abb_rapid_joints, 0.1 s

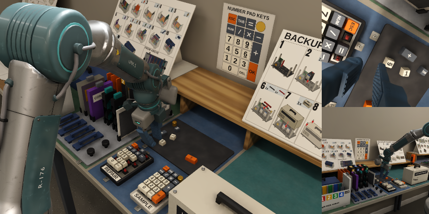R joints -28 24 107 -4 38 106, 535 253 66, 21 6 -98, 94 26 21, 21. Torso joints 41. Base. Camera 72 -344 699, 52 64 -57, 78 -63 0
MoveAbsJ [-27.8,23.7,106.7,-4.4,37.5,105.7], vmax, fine, tool0;
g_MoveTo 20.6;
Set_torso [41.0];
Set_base [0.0,0.0,0.0];

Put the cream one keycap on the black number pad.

MoveAbsJ [-25.5,28.5,101.0,-3.8,32.3,98.5], vmax, fine, tool0;
Set_base [0.1,0.0,0.0];
